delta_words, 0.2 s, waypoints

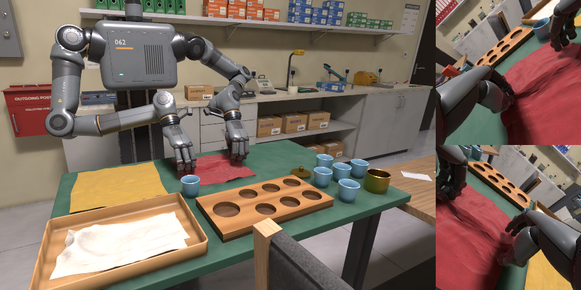R -105 349 783, 6 100 1, 46 -2 -89, 56, tips 17 11 123, 27 83 125, 6 83 124, -16 83 121. L 58 351 850, -3 100 -3, -36 2 93, 0, tips 18 -42 121, 24 -57 124, 6 -57 123, -13 -55 121. Base. Camera 381, 0 34 94, 100 -1 0

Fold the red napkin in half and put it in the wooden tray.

R away 2 open 1t500500500i500500500m500500500r500499499 L up 1 open 1t500498499i500501499m500501500r500501500 B500500500
